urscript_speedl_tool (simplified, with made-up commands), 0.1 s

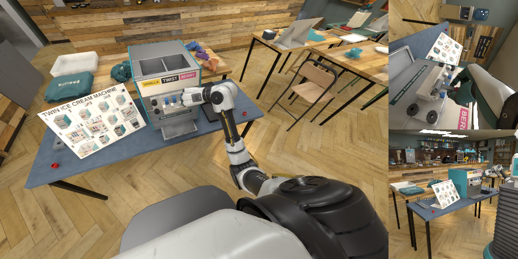R -41 423 499, -37 54 76, -91 -3 -42, 1, tips 16 35 124, 17 56 126, 7 45 62, -10 43 56, -22 42 51. Base. Head -20 52. Camera 1450, 1 80 60, 100 -1 0

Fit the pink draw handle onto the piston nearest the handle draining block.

speedl(in_tool([0.000, 0.000, 0.000, 0.03, 0.00, 0.03]), a=5)
rq_move(254)
set_thumb([0.000, 0.000, 0.000])
set_index([0.000, 0.000, 0.000])
set_middle([0.000, 0.000, 0.000])
set_ring([0.000, 0.000, 0.000])
set_little([0.000, 0.000, 0.000])
set_base([0.000, 0.000, 0.00])
set_head([0.00, 0.00])
